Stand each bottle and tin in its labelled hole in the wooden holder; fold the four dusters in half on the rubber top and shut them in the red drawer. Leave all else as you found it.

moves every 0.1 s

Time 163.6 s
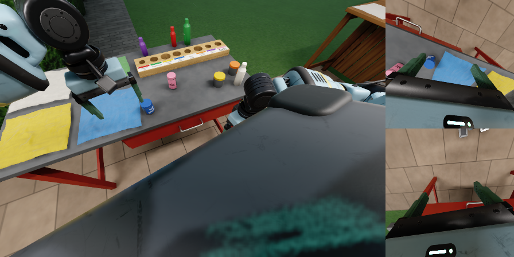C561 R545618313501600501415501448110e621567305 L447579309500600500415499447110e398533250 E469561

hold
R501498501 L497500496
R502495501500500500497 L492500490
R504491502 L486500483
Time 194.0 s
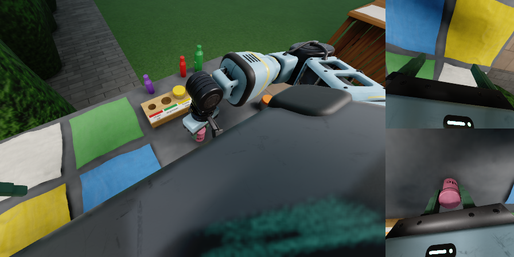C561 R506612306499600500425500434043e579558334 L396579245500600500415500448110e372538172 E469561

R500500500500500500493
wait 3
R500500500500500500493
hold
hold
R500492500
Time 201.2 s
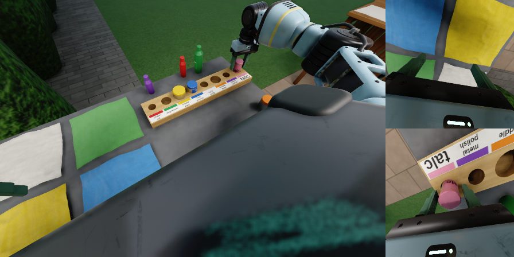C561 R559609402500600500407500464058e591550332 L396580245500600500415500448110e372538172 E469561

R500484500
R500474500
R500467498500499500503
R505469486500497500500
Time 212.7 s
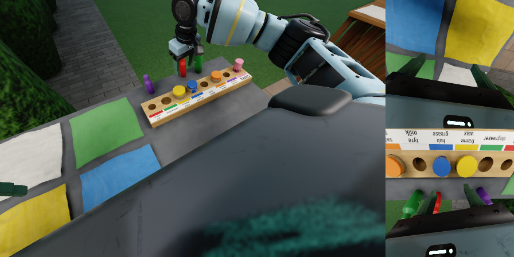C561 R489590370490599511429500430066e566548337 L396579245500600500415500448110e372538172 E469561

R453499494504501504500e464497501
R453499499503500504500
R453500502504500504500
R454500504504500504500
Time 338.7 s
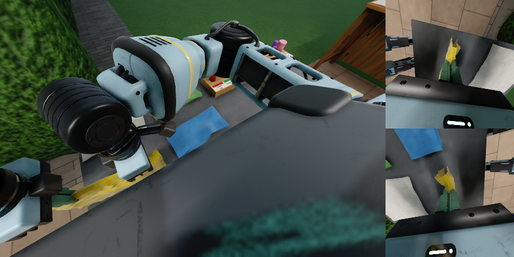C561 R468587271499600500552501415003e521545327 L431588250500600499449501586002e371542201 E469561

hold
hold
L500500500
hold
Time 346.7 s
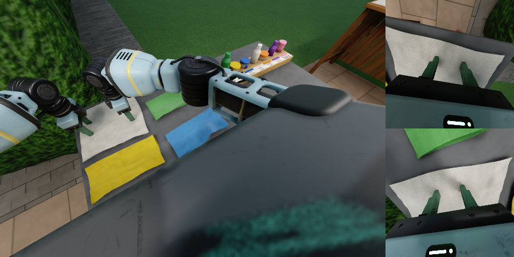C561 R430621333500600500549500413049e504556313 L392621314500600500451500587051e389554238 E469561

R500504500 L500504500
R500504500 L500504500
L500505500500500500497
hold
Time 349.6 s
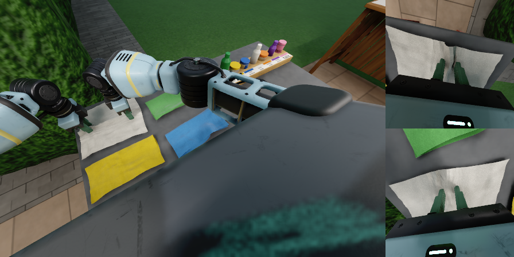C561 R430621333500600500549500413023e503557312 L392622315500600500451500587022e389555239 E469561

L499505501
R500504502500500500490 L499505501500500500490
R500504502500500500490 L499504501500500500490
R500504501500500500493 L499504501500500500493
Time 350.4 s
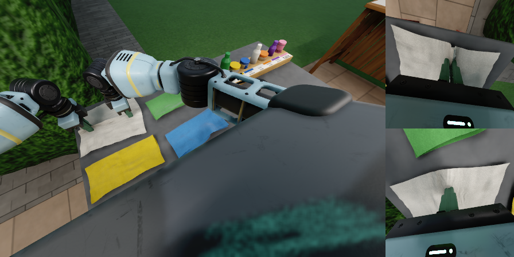C561 R430621333500600500549500413000e503557313 L391622315500600500451500587005e389555239 E469561

L500505500
hold
L500504500
hold
R500505501
hold
R500504501
L500505500
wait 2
L500504500
hold
L499505500500500500495
hold
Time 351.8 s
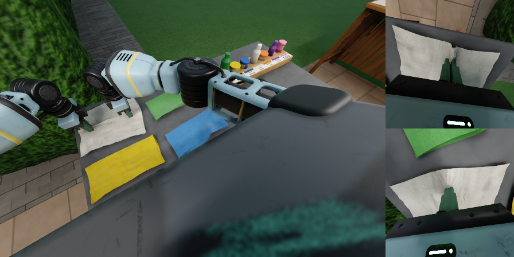C561 R430621333500600500549500413000e503557313 L392622315500600500451500587003e389555238 E469561

L499504500
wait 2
R500500501
R500496501500500499525
R499493501
R499492500500500500540
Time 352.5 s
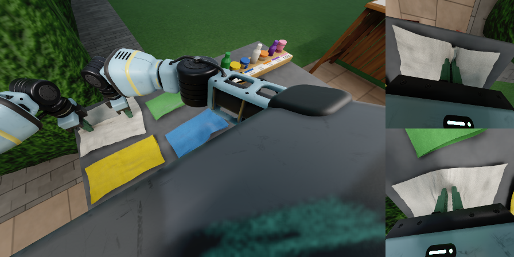C561 R430620333501600500549500413019e503556312 L392622315500600500451500587002e389555238 E469561

R502496501500500500540
R504502503500501500527
R502505502
R500505501
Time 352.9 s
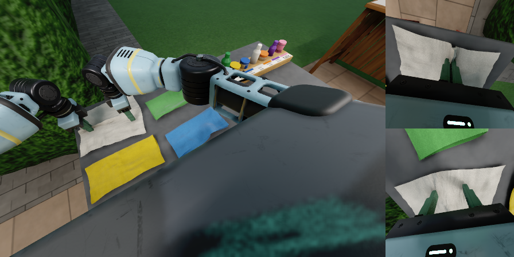C561 R431619334500600500548500413060e505556314 L392622315500600500451500587002e389555238 E469561

R499506500
R500507500
hold
hold
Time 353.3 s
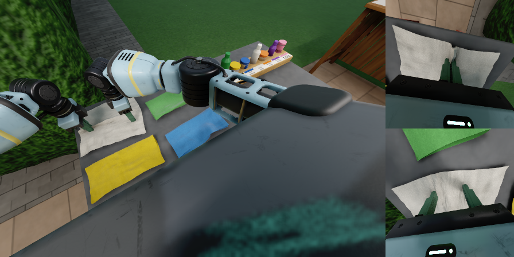C561 R431621333500600500548500413060e504557313 L392622315500600500451500587002e389555238 E469561

hold
hold
hold
R499502501
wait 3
R499503501
R499504501
hold
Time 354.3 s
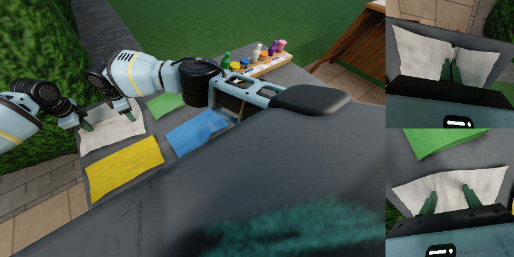C561 R431621334500600500548500413060e504557313 L391622315500600500451499587002e388555238 E469561

hold
R499505501
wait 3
R499504501
hold
hold
R499504501500500500490
R499505501500500500490
hold
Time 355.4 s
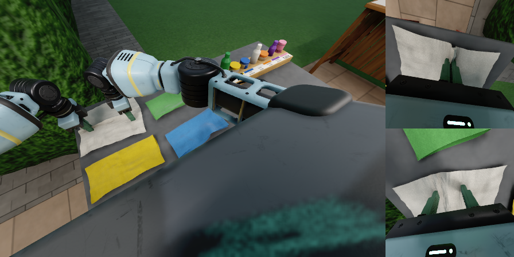C561 R431621334500600500548500412052e504557313 L392622315500600500451500587002e388555238 E469561

R500504500
R500504500500499500492
hold
R500505501500500500490
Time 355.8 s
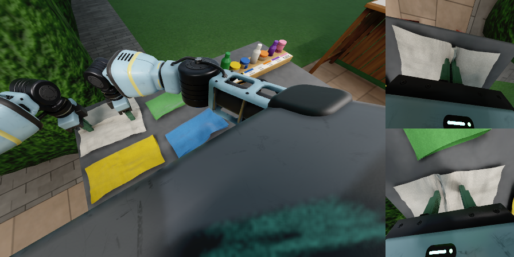C561 R431621334500600500549500413039e504557313 L392622315500600500451500587002e388555238 E469561

hold
hold
hold
R500505501500500500491
hold
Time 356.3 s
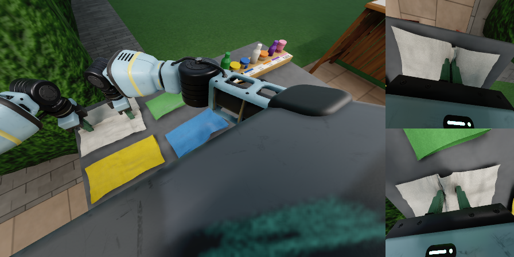C561 R431621334500600500549500413031e504557313 L392622315500600500451500587002e388555238 E469561

hold
hold
R500505501500500499492
hold
R500504500
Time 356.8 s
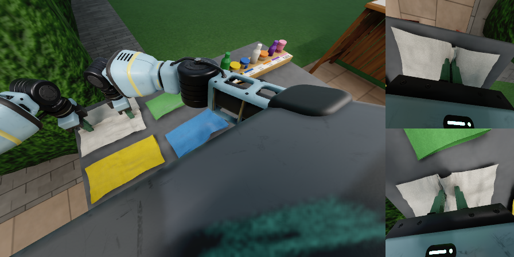C561 R431621334501600500549500413024e504557313 L392622315500600500451500587002e389555238 E469561

hold
R500505500500500500492
hold
hold
hold
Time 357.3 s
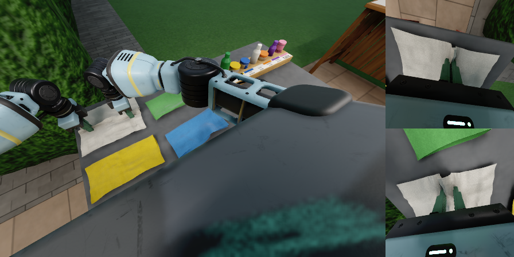C561 R431621334500600500549500413017e504557313 L392622315500600500451500587002e388555238 E469561

R500505500499500500491
R500505500499500500491
R500505501500500500497
hold
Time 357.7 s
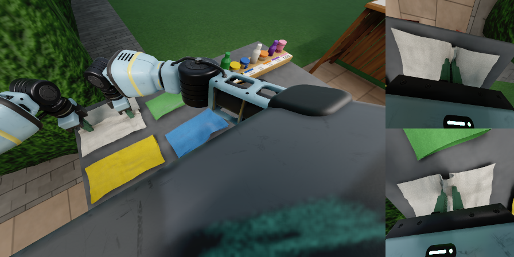C561 R431621334500600500549500413013e504557313 L392622315500600500451500587002e388555238 E469561

R500505500500500499494
hold
hold
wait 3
R500500500 L499500500
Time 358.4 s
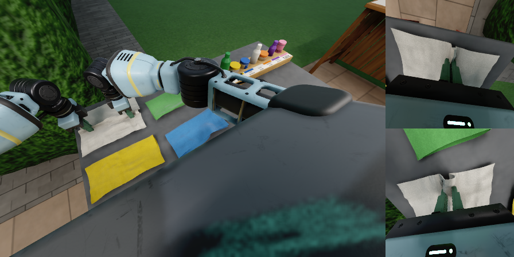C561 R431621334501600500549500413012e504557313 L392622315500600500451500587002e388555238 E469561

R500495500 L499495500
R500488501 L500488501
R500482500 L500481500
R500478500 L500478500
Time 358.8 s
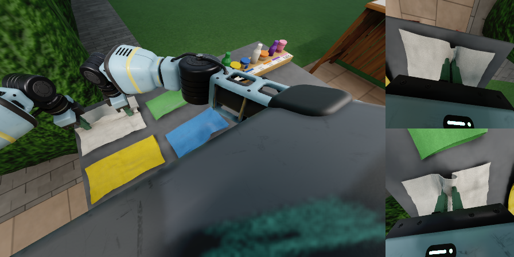C561 R431617333501600500549500413011e505555314 L392617315500600500451500587002e388553238 E469561

R500477500 L500476500
R500476501 L500476500
R500476501501500501500 L499476501
R500476501 L499476501501500501500
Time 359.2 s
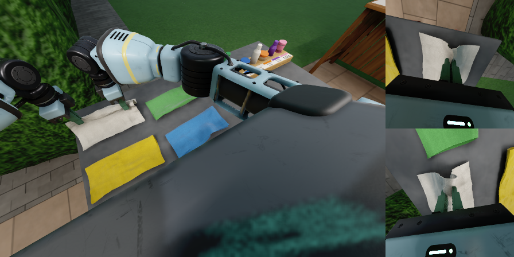C561 R431606334500600501549501413011e506550316 L391606315500600500451499587002e387548237 E469561

R500477502501500501500 L499477501502500501500
R498477503503500502500 L498477503503500502500e497486498
R497477505505500502500e504485504 L497477505504500503500e498485498
R495480509507500504500 L494479509507500504500
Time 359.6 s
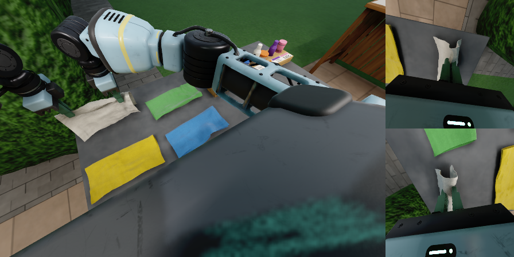C561 R430595335497600505549506413011e507544318 L391596316496600505451494587002e386542236 E469561

R493482512509500506500 L492482512509500505500
R492487513510500506500 L492487513510500506500
R492490514510500506500 L492489514511500507500
R493492512509500505500 L493492512509500506500
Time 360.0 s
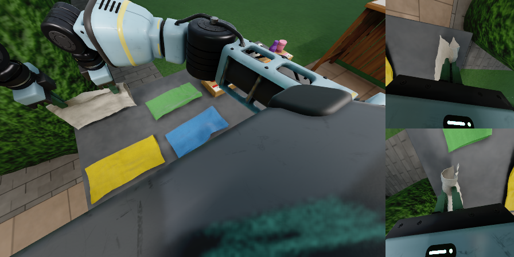C561 R427589341489597520547523415011e509541319 L387589322488597520452477585002e384540234 E469561

R494493509508500505500 L494493510507500504500
R496495507506500504500 L495495507506500503500
R497497505504500502500 L496497505505500503500
hold
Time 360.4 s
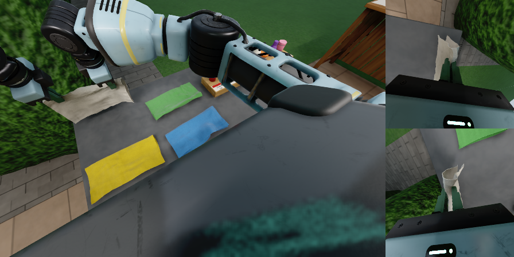C561 R425586344483594528546533417011e510540320 L385587325483595528454467582002e383540233 E469561

R500500501
hold
hold
L500500500
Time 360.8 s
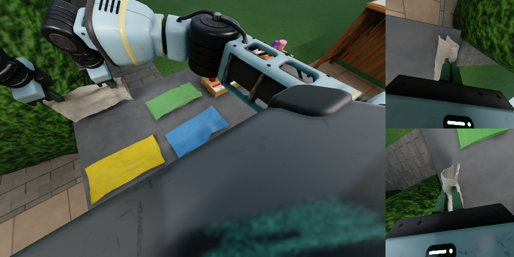C561 R424586344483594529546533418011e510540320 L385587325482594529454466582002e383540233 E469561

hold
hold
hold
R501500499
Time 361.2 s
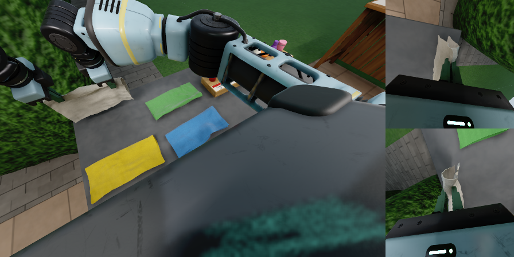C561 R424586344483594529546533418011e510540320 L385587325482594529454466582002e383540233 E469561

hold
R500500500
hold
hold
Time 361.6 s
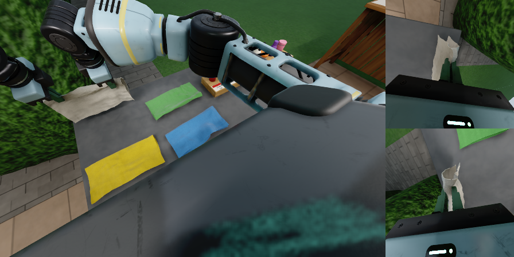C561 R424586344483594529546533418011e510540320 L385587325482594529454466582002e383540233 E469561

hold
hold
hold
hold
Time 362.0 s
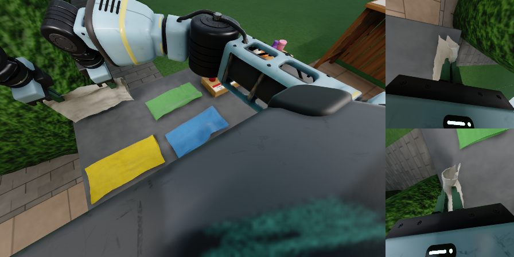C561 R424586344483594529546533418011e510540320 L385587325482594529454466582002e383540233 E469561

hold
hold
hold
hold
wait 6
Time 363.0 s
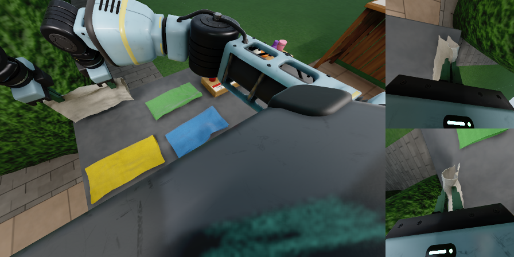C561 R424586344483594529546533418011e510540320 L385587325482594529454466582002e383540233 E469561

R501503499501500501500 L500503499501500501500
R501507498503500502500 L501507498503500502500
R502512497505500503500 L502512497505500503500
R503515495506500504500 L502514496506500504500
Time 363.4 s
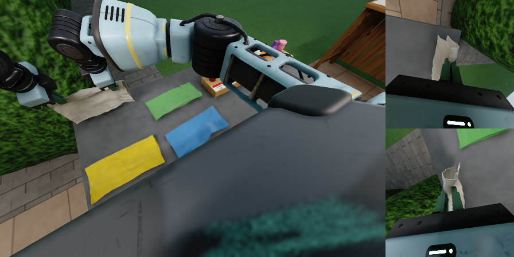C561 R425589343481592533545538419011e513542322 L386590325480592533455461581002e382542230 E469561

R505516493505500504500e512506508 L504516493506500504500
R506515490505500503500 L506515489506499503500
R508513487505500503500 L508514487505500503500e492505483
R509514485505500503500 L508513486504500503500
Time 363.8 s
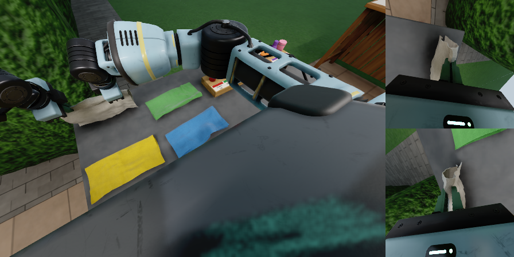C561 R427596339475588541542547423011e518545325 L388597320475588541457452577002e379545224 E469561

R509513486504500502500 L508512486504500502500
R509513486503500501500 L508513486504500502500
R509513486502500501500 L508514486503500502500
R509514485502500501500 L508514485
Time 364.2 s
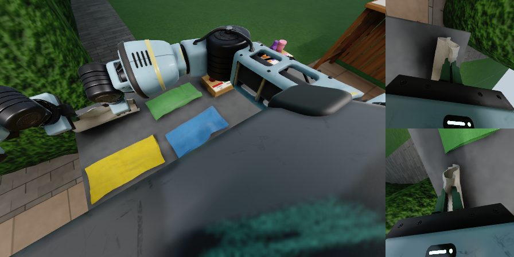C561 R431602333473585545541553426011e521548327 L392602314472584546459446574002e377548218 E469561

R510514485 L509514485
R509514486 L508513486
R509514486 L508514486500500501500
R509515486 L508515486
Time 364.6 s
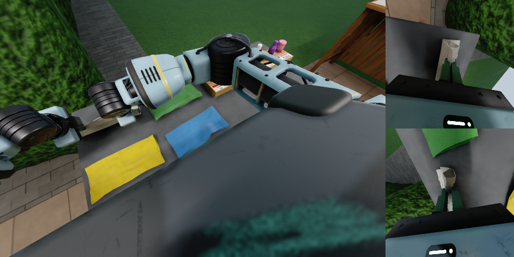C561 R435608326472584546541554426011e522552327 L396608308472584546460446574002e376552214 E469561

R509515486 L508515486
R508515486e502505500 L508515486
R507514488 L506514488
R506511491 L505512491e499503496
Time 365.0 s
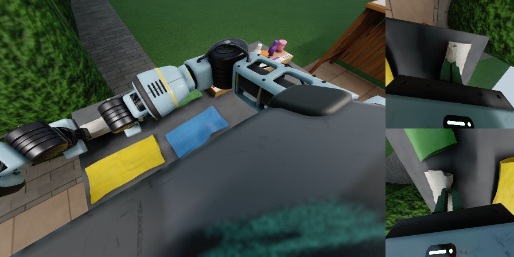C561 R439614321472584546541554426011e523555327 L399615302472584546460446574002e375555211 E469561

R504509494 L503509494e499501497
R503506496 L502506496
L501503498
R501501499
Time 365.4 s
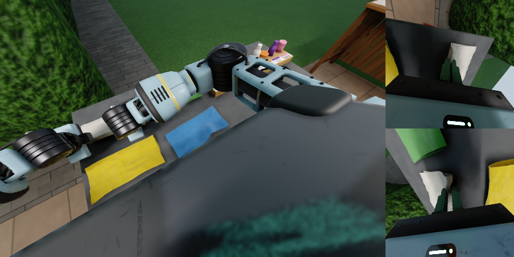C561 R440617319472584546541554426011e523557327 L401618300472584546460446574002e375556211 E469561

hold
L500500500
R500500500500500500521 L500500500500500500530
hold
hold
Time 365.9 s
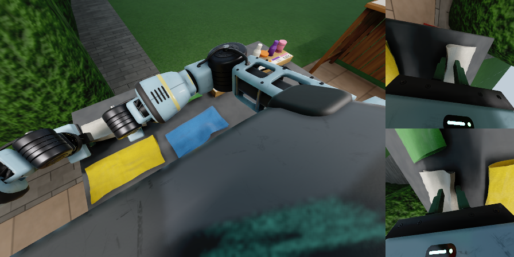C561 R440617319472584546541554426032e523557327 L401618300472584546460446574028e375556211 E469561

R500500500
R501499500 L501499499
R502494497 L502495497
R503487494 L503489495
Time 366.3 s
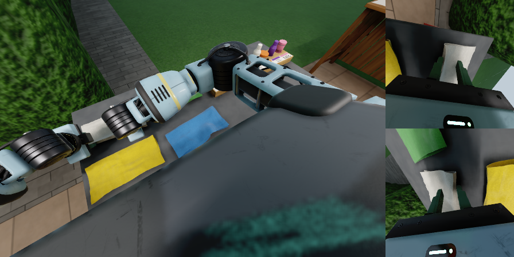C561 R440616318472584546541554426032e524556327 L401617299472584546460446574032e375555210 E469561

R506479491 L505483492
R510474490500500500504 L507478490500500499503
R518472494498500498500 L511477489496499497503
R525473499496499497507 L515480489492499495500
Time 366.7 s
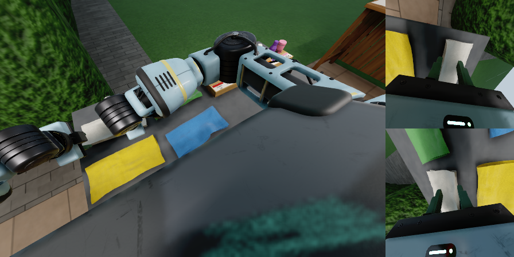C561 R447604315473585545542552425041e526551329 L405607295474587543457450575035e374552209 E469561

R530476504495498496500e527483513 L517485492490500494500
R534479507495497496503e532484513 L517491493488500493503
R536484509496496497500e537488512 L516492494488499493500
R536488511497495498500e541491511 L516493494488499493503
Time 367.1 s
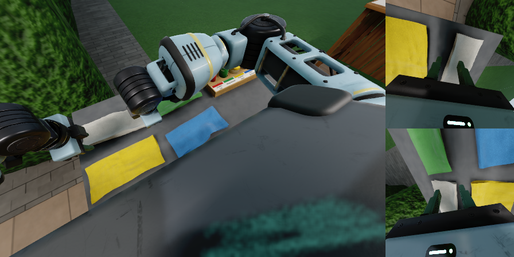C561 R462596318475589538548545425044e540545335 L412602291483595527452468582041e375548214 E469561

R536492513499494499500 L516492494489499492500
R536495514500493500500 L518492493489499492500
R537496515501492501500 L522490492488500493500e506492516
R537498515501492501500 L525490492489500493504e507492517
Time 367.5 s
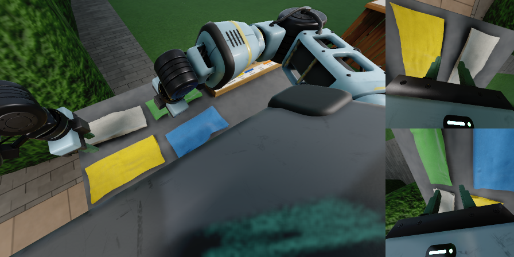C561 R478593324471589535556546431044e562543338 L421598288494599510449489585045e377545220 E469561

R537499515501492501500 L529490491491499494500
R536500515502492501500 L532491490493499495500
R536499515502493502500 L532491490495500497500
R536499515501493501500 L532492491
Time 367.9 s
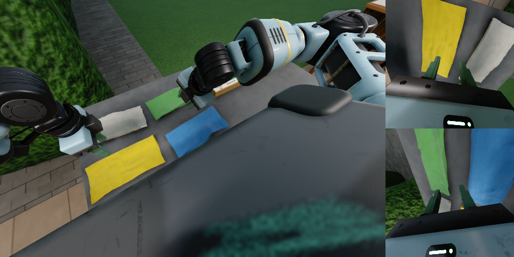C561 R494593331465588533563548439044e585543334 L435594284500600500448500586045e380544227 E469561

R531498513501493501500 L528494493
R526499510501494501500 L523496494
R519500508501496501500 L517497495
R512500505501497500500 L511497497
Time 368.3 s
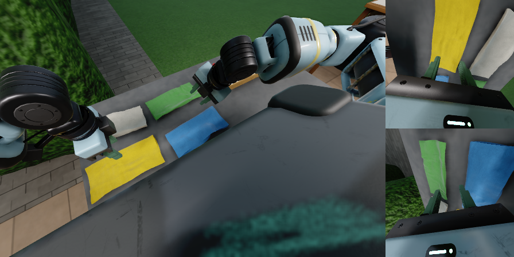C561 R504592335461587532567550445044e602543327 L444592282500600500448500586045e383543233 E469561

R506500503 L506498499
R502500501500500500500
hold
hold
hold
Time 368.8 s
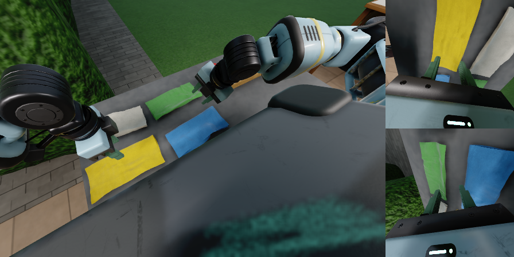C561 R506592336461587531567550446044e604542326 L446592281500600500448500586045e384543234 E469561

B499500494
B496501483
B494502470
B492502459
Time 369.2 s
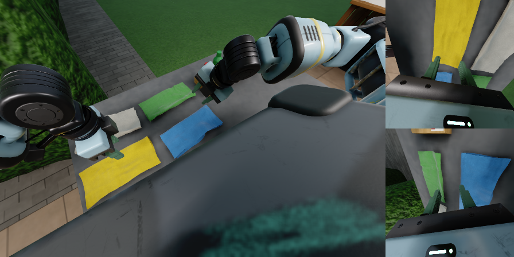C561 R506592336461587532567550446044e602542327 L445592282500600500448500586045e384543232 E469561

L500500499 B490503449
B488504439
B486504433
B485504428
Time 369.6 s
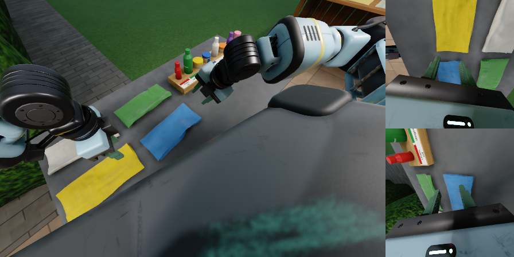C561 R506592336461587532567550446044e601542329 L445592281500600500448500586045e383543231 E469561

B485505426
B485505425
B485505426
B486504430
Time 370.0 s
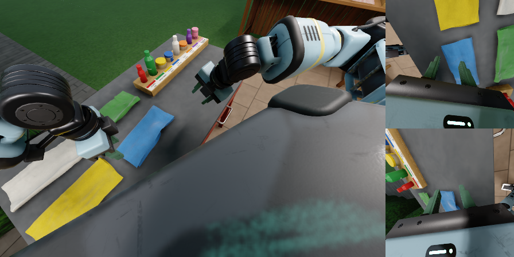C561 R506592336461587532567550446044e604542326 L445592281500600500448500586045e384543234 E469561

B487504435
B489503442
B490503450
B492502460
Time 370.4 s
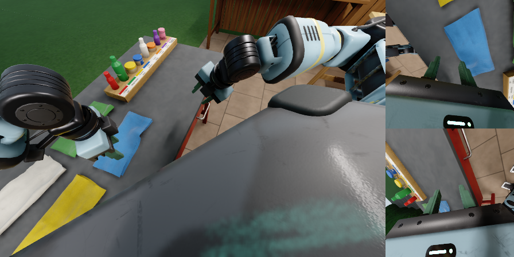C561 R506592336461587531567550446044e602542327 L445592281500600500448500586045e383543232 E469561

B495502472
B497501485
hold
hold
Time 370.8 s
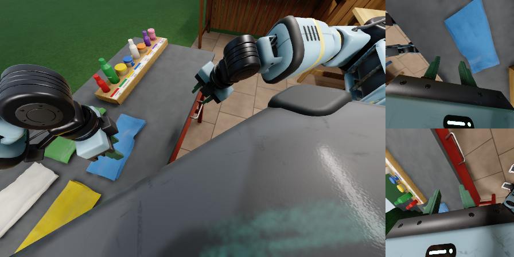C561 R506592336461587532567550446044e604542326 L445592281500600500448500586045e384543234 E469561

hold
hold
R503505503501498501500
R507511507502496503500
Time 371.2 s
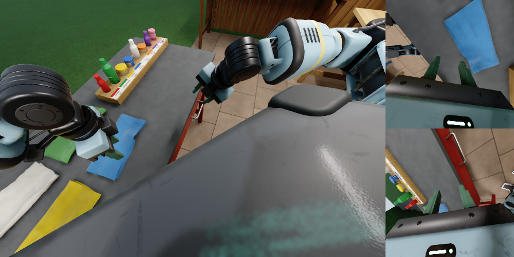C561 R507594337459586532568551448044e605543325 L445592281500600500448500586045e384543234 E469561

R510518510502495505500
R513523513503493507500
R516527516504492508500
R518529517505491509500
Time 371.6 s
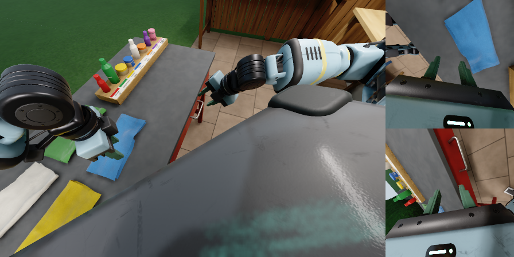C561 R513605343447579531567561458044e616546317 L445592281500600500448500586045e384543234 E469561

R518530518505490509500
R518530518505490509500
R517530517505491509500
R515531517504492509500
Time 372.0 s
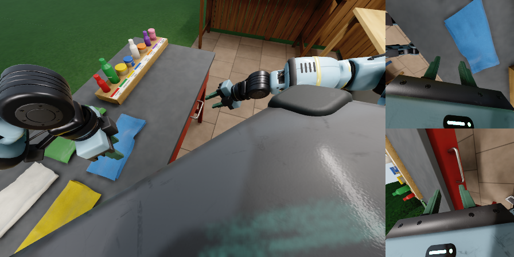C561 R521619351433570527564572473044e622547311 L445592281500600500448500586045e384543234 E469561

R508534516503493507500
R500536514503495505500
R493531510502497503500
R490526506
